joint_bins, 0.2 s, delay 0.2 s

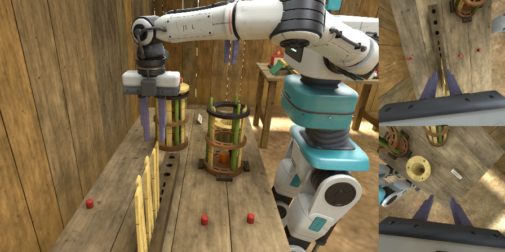R joints 118 90 -95 118 101 -110 -1, 321 -429 349, 0 0 -100, 51 -86 0, 54. L joints 115 42 -123 72 113 -82 -68, 554 336 294, -1 -1 -100, -100 1 1, 28. Torso joints 389. Base. Camera 419 957 608, 7 -91 -41, -100 -8 2

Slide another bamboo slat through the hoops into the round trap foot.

128 128 128 128 128 128 128 107 127 128 128 128 127 129 128 56 128 128 128 128
